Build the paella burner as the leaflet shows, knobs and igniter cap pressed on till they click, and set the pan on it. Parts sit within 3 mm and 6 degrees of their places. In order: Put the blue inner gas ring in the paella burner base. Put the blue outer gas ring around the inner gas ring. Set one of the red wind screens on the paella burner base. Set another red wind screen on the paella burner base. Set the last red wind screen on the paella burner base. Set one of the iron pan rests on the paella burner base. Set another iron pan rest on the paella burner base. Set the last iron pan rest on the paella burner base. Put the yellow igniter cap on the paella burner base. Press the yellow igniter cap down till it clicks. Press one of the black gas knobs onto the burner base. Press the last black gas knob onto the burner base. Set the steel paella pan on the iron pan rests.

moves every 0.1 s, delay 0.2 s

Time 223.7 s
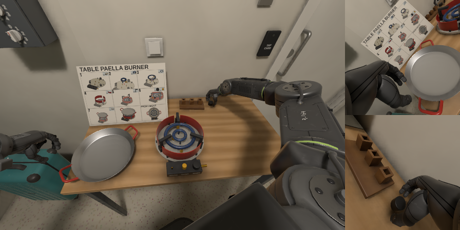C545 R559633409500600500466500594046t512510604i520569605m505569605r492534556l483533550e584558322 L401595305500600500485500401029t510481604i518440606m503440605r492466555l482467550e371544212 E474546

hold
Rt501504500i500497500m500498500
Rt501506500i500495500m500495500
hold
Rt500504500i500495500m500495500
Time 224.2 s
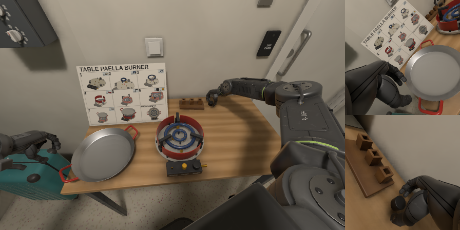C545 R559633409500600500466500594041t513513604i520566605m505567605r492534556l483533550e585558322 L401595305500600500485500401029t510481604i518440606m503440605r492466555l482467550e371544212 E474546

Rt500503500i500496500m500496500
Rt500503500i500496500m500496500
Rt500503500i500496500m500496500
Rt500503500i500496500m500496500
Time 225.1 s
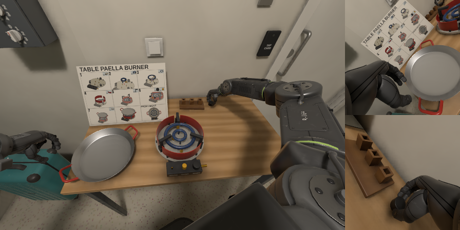C545 R559633409500600500466500594026t513518604i520556605m505557605r492534556l483533550e585558322 L401595305500600500485500401029t510481604i518440606m503440605r492466555l482467550e371544212 E474546

Rt501514497i499498499m500496498
Rt501512497i499496499r500500497
Rt501512497i499493498m500493498l500500498
Rr500500498
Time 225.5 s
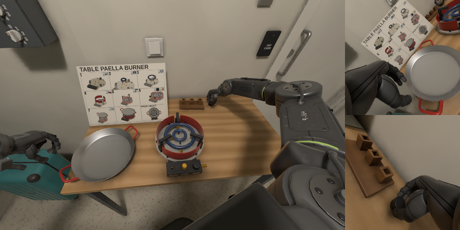C545 R559633409500600500466500594023t513521604i520557605m505557605r492534553l482533548e585558322 L401595305500600500485500401029t510481604i518440606m503440605r492466555l482467550e371544212 E474546

Rr500500498l501500498
Rr500500498l501500498
hold
Rr500500498l500500498
R500495499
R500488499
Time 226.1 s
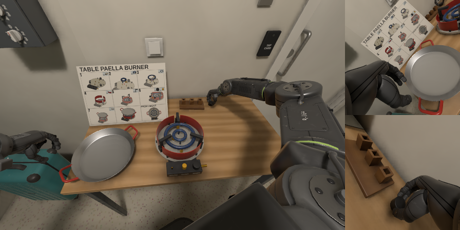C545 R559633409500600500466500594023t513521604i520556605m506557605r492533550l483533545e585558322 L401595305500600500485500401029t510481604i518440606m503440605r492466555l482467550e371544212 E474546

R497479495500498500500r500501498l500501499
R493473487500494500500
R487469475500487500500
R479467462500479500500
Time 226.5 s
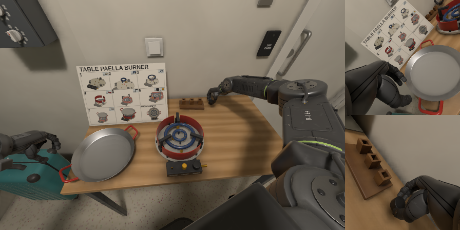C545 R558628408500600500463500593023t513521604i520556605m506557605r492534548l482534544e587556320 L402595305500600500485500401029t510481604i518440606m503440605r492466555l482467550e371544212 E474546

R472467450500472500500r499501499l500501499
R468469442500467500500
R465471438499464501500e524494478
R464473436499463501500e519495480
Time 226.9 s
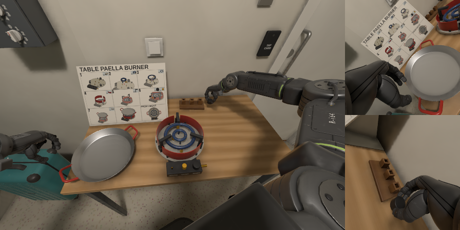C545 R549617394501600501439500579023t513521604i520556605m506557605r492535547l482535543e597552312 L401595305500600500485500401029t510481604i518440606m503440605r492466555l482467550e371544212 E474546

R463474435499463501500
R463475435499463500500
R463475435499463500500
R463477434499462500500
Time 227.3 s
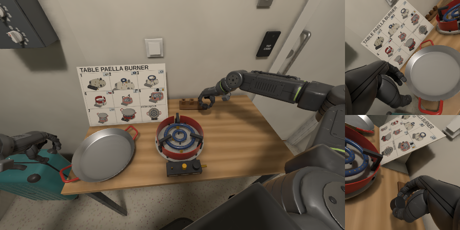C545 R537609373500600501412500548023t513521604i520556605m506557605r491535547l482535543e603552305 L401596305500600500485500401029t510481604i518440606m503440605r492466555l482467550e371544212 E474546

R463479433499462500500
R463482433498461500500
R462485433498461500500
R462492433498461501500e487494516 Le501500501
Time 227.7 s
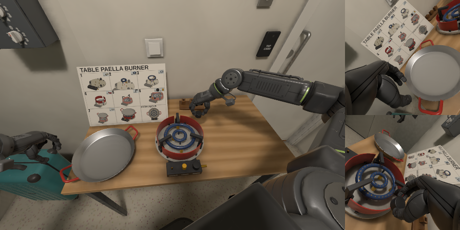C545 R524602351501600501400501507023t513521604i520556605m506557605r491535547l482535543e604551304 L401596305500600500485500401029t510481604i518440606m503440605r492466555l482467550e371544212 E474546

R462499432499461501500
R462506432499461500500
R463512433499462500500
R464519435499463500500
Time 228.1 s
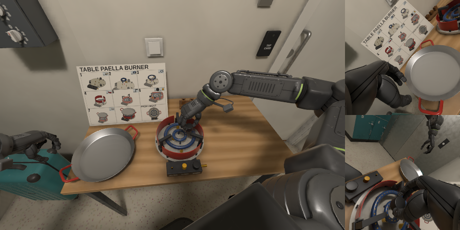C545 R511600330501600501407501463023t513521604i520556605m506557605r491535547l482535543e599549310 L401595305500600500485500401029t510481604i518440606m503440605r492466555l482467550e371543212 E474546

R468526443499468501500
R475533455499475501500e461505528
R483536468499482501500
R490534478499488501500
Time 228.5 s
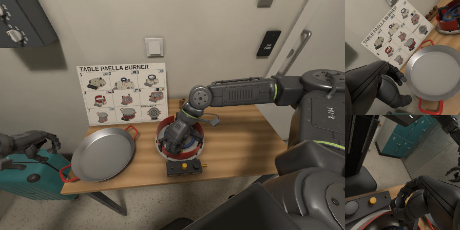C545 R500608311501600501428501431023t513521604i520556605m506557605r491535547l482535543e587549321 L402595305500600500485500401029t510481604i518440606m503440605r492466555l482467550e371543212 E474546

R495526487
R498514493
R500505497500499500500
R500501498
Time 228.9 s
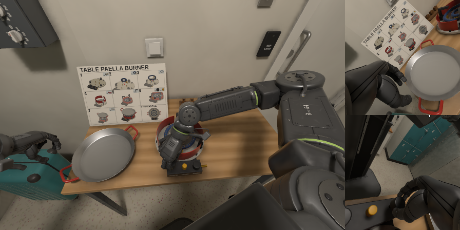C545 R497618305500600500435500424023t513521604i520556605m506557605r491535547l482535543e581553324 L402596305500600500485500401029t510481604i518440606m503440605r492466555l482467550e371543212 E474546

hold
hold
hold
hold
R501500500
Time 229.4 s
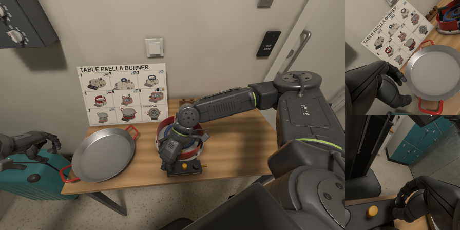C545 R497619305500600500436500424023t513521604i520556605m506557605r491535547l482535543e581553325 L402596305500600500485500401029t510481604i518440606m503440605r492466555l482467550e371543212 E474546

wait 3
R502501499501500502500
R502503498501500504500
R502505498501500504500
R502506499
R501507499
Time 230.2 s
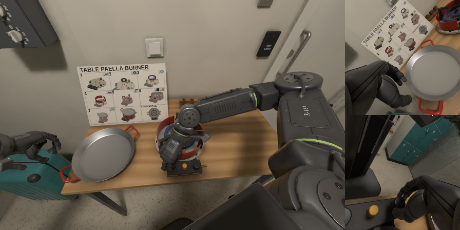C545 R498620305498600501436499423023t513521604i520556605m506557605r491535547l482535543e582554324 L402596305500600500485500401029t510481604i518440606m503440605r492466555l482467550e371543212 E474546

R500507499
R500507499
R501507499
R501508499
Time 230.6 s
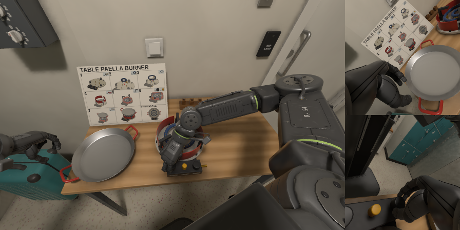C545 R498622305496600501436499424023t513521604i520556605m506557605r491535547l482535543e582555324 L402596305500600500485500401029t510481604i518440606m503440605r492466555l482467550e371543212 E474546

R501508499
R500506499
hold
hold
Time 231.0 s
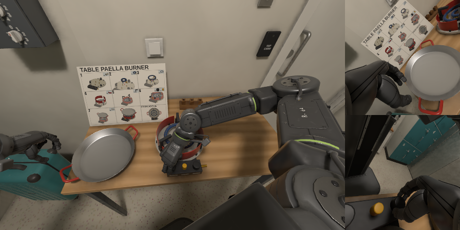C545 R498625305496600501436499423023t513521604i520556605m506557605r491535547l482535543e582556324 L402596305500600500485500401029t510481604i518440606m503440605r492466555l482467550e371543212 E474546

R501504500t501515497i499493499m499493498r500501500
R501506500t502524492i499489497m499488496l500500501
R501507500t502529490i498486496m499486495
R501509500t503529489i498486495
R501510500l500500499
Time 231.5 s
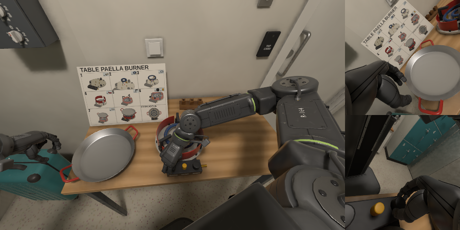C545 R498625305496600501436499423022t513521604i520555605m505556605r491536547l482535543e581556324 L401596305500600500485500401029t510481604i518440606m503440605r492466555l482467550e371543212 E474546

R501510500m500486494
R501510500
hold
R501503501
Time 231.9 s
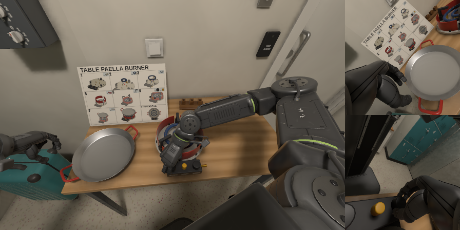C545 R498626305496600501436499423021t513521604i520554604m505555604r491536547l481535543e581557325 L401596305500600500485500401029t510481604i518440606m503440605r492466555l482467550e371543213 E474546

R501499501
hold
hold
hold
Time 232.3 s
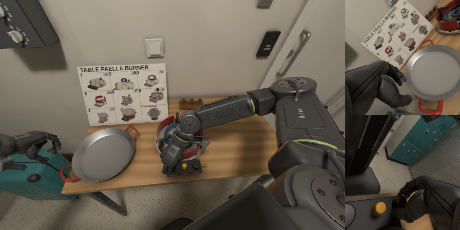C545 R498626305496600501436498423021t513521604i520554604m505556604r491536547l481535542e581557324 L401596305500600500485500401029t510481604i518440606m503440605r492466555l482467550e371543212 E474546

Rt499510497i500501499m500501499
Rt497494500i500506499m501506499
Rt496491500
Rt496488500i499506499m501506499
R500499499t499495500i500507500m500505500
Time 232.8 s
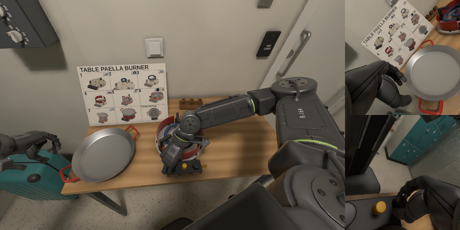C545 R498626305496600501436498423029t511518604i520559604m506560603r491536547l481535542e581557324 L401595305500600500485500401029t510481604i518440606m503440605r492466555l482467550e371543212 E474546

Rt500502500i499503501m499501501
Ri499499501m498499501
Ri498497501m498498501
Rm498499501
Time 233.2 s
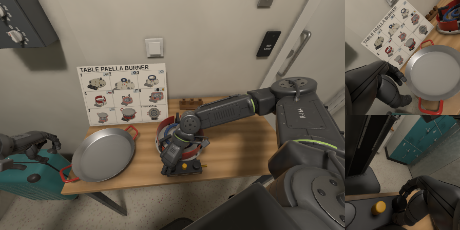C545 R498626305496600501436499424037t510515604i519564604m505563604r491536547l481535542e581557324 L402595305500600500485500401029t510481604i518440606m503440605r492466555l482467550e371543212 E474546

hold
hold
R501490499 L499502497500506500500t503499500i502501500m502501500
R500480499 L497506494500514500500
R499469501e503486499 L494516490500523500500
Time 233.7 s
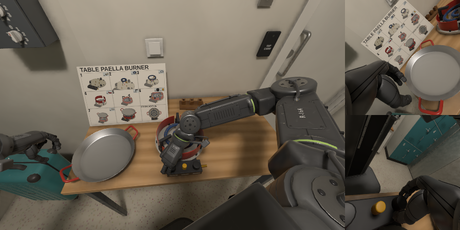C545 R498626305496600501436499424034t510516604i518562605m503563605r491536547l481535542e582556324 L402596305500600500485500401029t510481604i518440606m503440605r492466555l482467550e371543212 E474546

R495462505e500483501 L491527487500529501500
R484457516500501500500e489481506 L489537486500533501500e499507497
R472455528e476481512 L489543486501534500500e499518504
R460458541500502499500 L491543488501530500500
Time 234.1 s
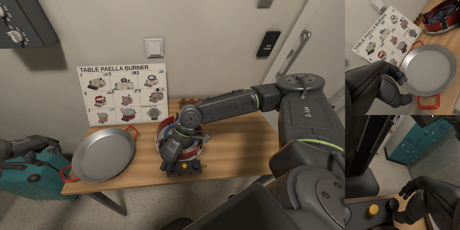C545 R496614307496600502435499424034t510516604i518562605m503563605r491536547l481535542e582552324 L399604301500600499455499411027t513481604i520441606m505441605r492466555l482467550e371547210 E474546

R452464548500502499500 L493539490501524500500
R447481553500503499500 L496525494501515501500
R445500555500503500500e439503518
R444515556500504500500e433510515
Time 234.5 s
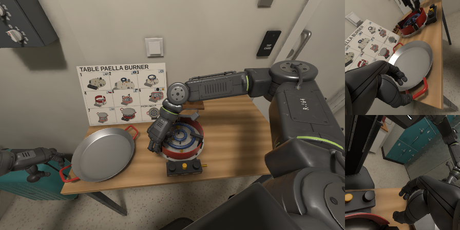C545 R484602320498600501434499425034t510516604i518562605m503563605r491536547l481535542e568546330 L396615298500600500432500427027t513481604i520441606m505441605r492466555l482467550e371551212 E474546

R445522556e432516510
R449527552501503500500e430521505 L501500499
R454529547501503500500e433523499
R464530537
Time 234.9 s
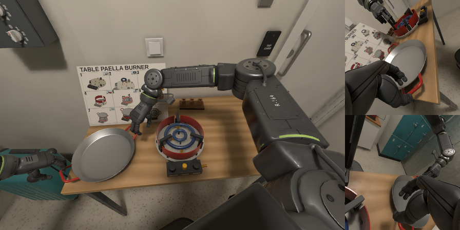C545 R465606339499600500431499427034t510516604i518562605m503562605r491536547l481535542e545551334 L396617297499600501429500430027t513481604i520441606m505441605r492466555l482467550e371552212 E474546

R474528526502502500500
R486520515
hold
R500505502
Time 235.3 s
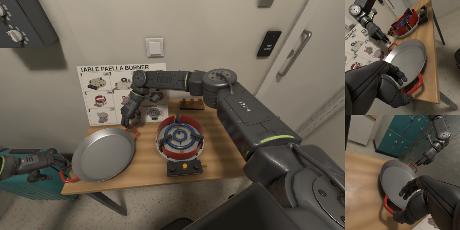C545 R453615352499600499430499429034t510516604i518562605m503562605r491536547l481535542e529558333 L396618297499600501429500430027t513481604i520441606m505441605r492466555l482467550e371552212 E474546

hold
hold
hold
hold
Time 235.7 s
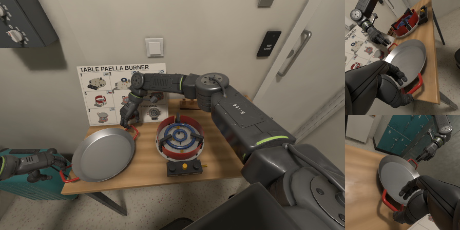C545 R452617353499600501429500429034t510516604i518562605m503562605r491536547l481535542e528559333 L396618297499600501429500430027t513481604i520441606m505441605r492466555l482467550e371552212 E474546

hold
R502499500 L503499500
hold
hold
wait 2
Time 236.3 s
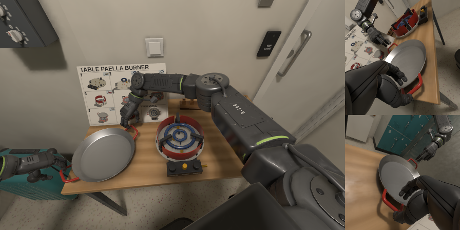C545 R452617353499600501429500429034t510516604i518562605m503562605r491536547l481535542e528558333 L396618297499600501429500430027t513481604i520441606m505441605r492466555l482467550e371552212 E474546

R502505499499501500500t503501500i502500500m502499500r500498509l501498508 L501504499499500500500
R502510500t503510499i501497500m502496499r500498508l501498507 L501509499
R501518500t502502500i502500500m502499500r500499507l501498506 L501517499
R501522500t501506499i500498500m500497499r500500502l500500502 L500521500
R501523499t502518495i499491498m500491497r500500499l500500499 L500522499
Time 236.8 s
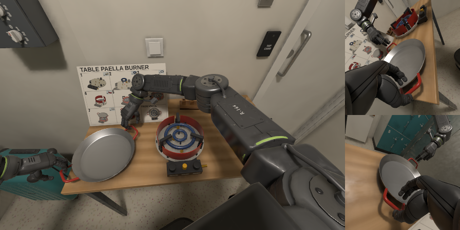C545 R452620353499600500429499430026t512521604i519560605m505560605r492534555l482533549e528561332 L396620297499600500429499430027t513481604i520441606m505441605r492466555l482467550e371553213 E474546

R502520499t501501500i500500501m500499500r500500501l500500501 L501519499
R502513498t501510498i500495499m500495499r500500499l500500499 L502513499500500500500
Rt499488503i501504501m500504502r500500501l500500501
R501501499t499491502
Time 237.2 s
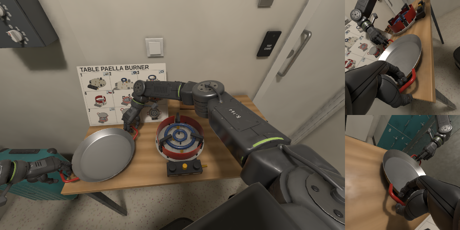C545 R452627353499600500429499430016t513528603i519557605m505556604r492534555l482533550e527565331 L396627297499600500429499430027t513481604i520441606m505441605r492466555l482467550e371555215 E474546

hold
Rm500502501
Rt500499500
Rt500507500i500496500m500496500 Lt500496500i500507500m500505500
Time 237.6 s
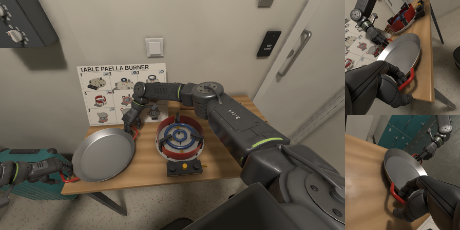C545 R452628353499600500429499430027t512519604i520559605m505559605r492534555l482533550e526565331 L396628297500600500429499430027t513481604i520441606m505441605r492466555l482467550e371555215 E474546

Rt500506500m500495500
Ri500496500m500495500 Lt500496500i500507499m500506499
Rt500505500i500496500m500495500 Lt500496500i500507499m500506500
Ri500496500m500495500 Lt500496500i500506500m500505500
Rt500504500i500496500m500495500 Lm500505500
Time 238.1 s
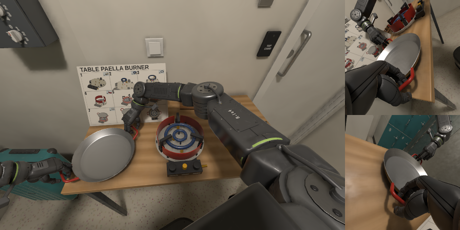C545 R452628353499600500429499430016t512526605i520555605m505554605r492534555l482533550e526565331 L396628297499600500429499430015t513476604i520449605m505447605r492466555l482467550e371555215 E474546

Rt500505500i500496500m500495500 Lt500496500i500505500m500505500
Ri500496500m500495500 Lt500496500i500506500m500505500
Rt500505500i500496500m500495500 Lt500496500m500505500
Rt500505500i500496500m500495500 Lt500496500i500501499m500505500
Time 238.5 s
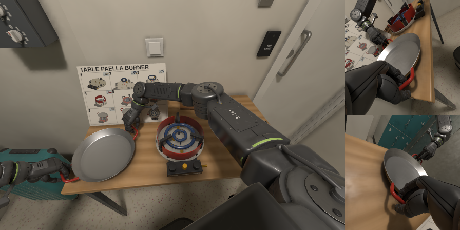C545 R452628353499600500429499430005t512531605i520550605m505547605r492534555l482533550e526565331 L396628297500600500429499430005t513472604i520454606m505453605r492466555l482467550e371555215 E474546

Rt500505500i500495500m500496500 Lt500495500i499501499
Ri500495500
Rt500502499i500497500 Lt500495500
Rt501508497i499498499m500496498r500500499l500500499 Lt500497499i500502499m500502499
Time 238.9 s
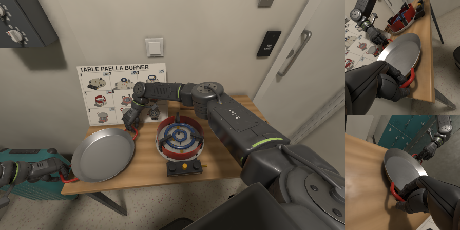C545 R452628353499600500429499430000t512534605i520546606m505543606r492534555l482533550e526565331 L396628297499600500429499430000t513467605i520455606m505458606r492466555l482467550e371555215 E474546

Rt502514494i498495497m499494496r500500497l501500498 Lt500492497i499505498m499505497r500500499l500500499
Rt502517493i498494496m499493495 Lt501487494i498508497m499507496r500500497l501500498
Rt501515494m499493496l501501498 Lt501486494m499507496
Ri499494498r500500498l501500498 Ll501500498
Rr500500498 Lm500506497r500500498l500500498
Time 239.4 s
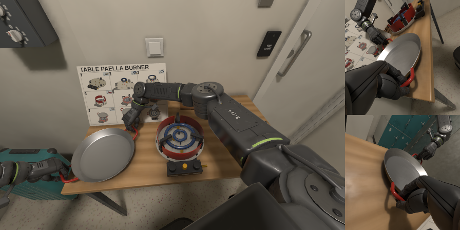C545 R452628353499600500429499430000t513537604i520545604m505542605r492534553l482533548e526565331 L396628297500600500429499430000t513465604i519457605m505460605r492466553l482467548e371555215 E474546

Rr500500498l500500498 Lr500500498
R501494499r500500498l500500498 L501494500r500500498l500500498
R501488499r500500498 L501487500r500500498
R505480499r500500498l500500498 L503479501r500500498l500499498
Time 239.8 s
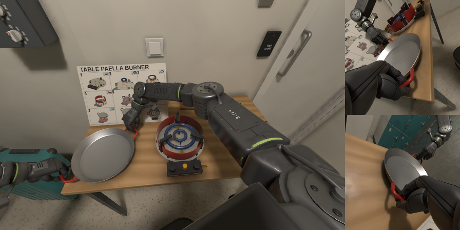C545 R452628353499600500429499430000t513537604i520545605m504542605r492534551l482533546e527565331 L396628297500600500429499430000t513465604i519457605m506460605r492466551l482467546e371555214 E474546

R511474498500502500500r500501498e514483506 L507474502500502500500r500500498
R521469498500504500500l500501499e527478508 L514469506500504500500r500499498l500499498
R533464498500506500500l500501499 L522464511500507500500
R545461498500509500500r500501499 L530460516500509500500t500487495l500499499
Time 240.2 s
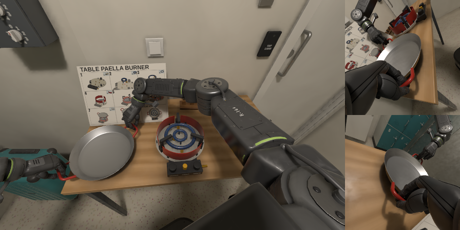C545 R456619353499600501427500432000t513537604i520545605m504542605r492534548l482534544e532560333 L399619299500600500427500431000t513465604i519457605m506460605r492466548l482466544e371553214 E474546

R556458497499511500500l500501499 L537458520500511500500r500499499l500499499
R562457496499512500500e570475495 L542458523500512500500e504484535
R566458495499513500500r499501499e571476488 L544459525500513500500e506481540
R568460495499513500500e570479482 L546460527500513500500r500499499e510480546
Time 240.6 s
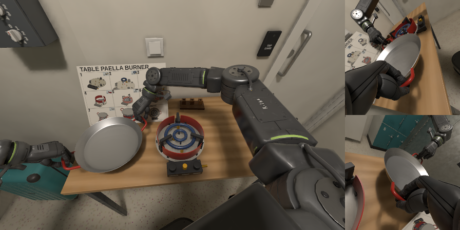C545 R471607352499600501420500440000t513537604i520544605m504541605r492535547l482535543e553551333 L409607304500600500420500440000t513465604i519457605m506460605r492465547l482465543e372549221 E474546

R569462494499514500500e568484476 L548462528500514500500e513483549
R571470494499514499500e567491471 L551469529500515500500e517486551
R573481493499515499500e565499465 L554481530500515500500e521493555
R576491493499516499500e563505459 L558491532501516500500e527496559
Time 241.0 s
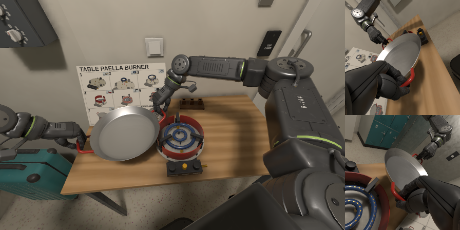C545 R494595351499600501411500454000t513537604i520544605m504541605r491536547l482535543e577545326 L424595314499600499412499453000t513465604i519457605m506460605r492464547l482465543e375543237 E474546

R577496492499517500500e560509454 L560497534501516500500e533500561
R577499491499517500500 L562499535501517500500e539502561
R576501491499517500500 L564501535501517499500e544506559
R571505491499516499500 L561504533501516499500e548510556
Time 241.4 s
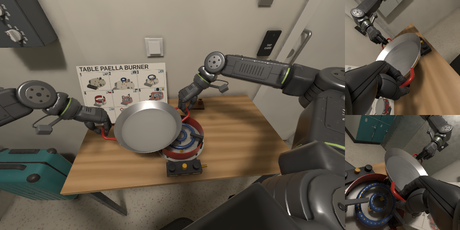C545 R519593348499600501404499471000t513537604i520544605m504541605r491536547l482535543e598547310 L443593325499600499404499471000t513465604i519457605m506460605r492464547l482465543e385542257 E474546

R562509491500514499500 L554508529501514499500t499486495e547512548
R548512492500511499500 L543512523501511500500e541513537
R534515494500508499500 L530515516501507500500e531514526
R520514496 L518514509501504500500m498506497e521511517
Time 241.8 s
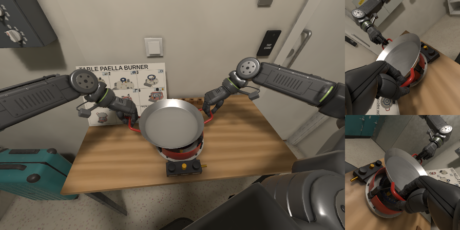C545 R540596346499600501401499488000t513537604i520544605m504541605r491536547l482535543e610552293 L462596336499600499401499488000t513466604i519457605m506460605r492464547l482465543e400545273 E474546

L508509504t500486494e510507507
R503503498 Le505504504
hold
hold
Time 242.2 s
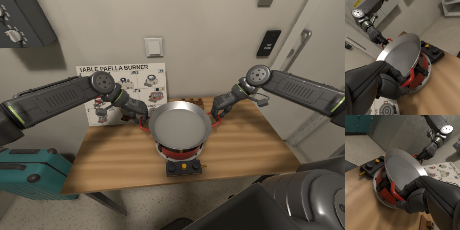C545 R546600345499600501400499492000t513537604i520544605m504541605r491536547l482535543e612554289 L467600338499600499400499492000t512465604i519458605m503461604r492464547l482465543e405548277 E474546

R500499499
L499499498
R500502499498500500500 L499501497499500500500
R499505500497500499500 L499504497497499500500
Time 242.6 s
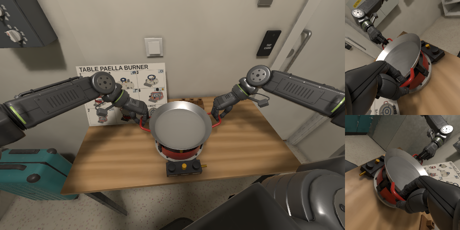C545 R546600345499600501400499492000t513537604i520544605m504541605r491536547l482535543e612554289 L467600339499600500400499492000t512465604i519458605m503461604r492464547l482465543e405548277 E474546

R499507500497499499500 L499506497
R499506500 L499507498
R499506499 L498506498
R499505498500500500500 L498506498
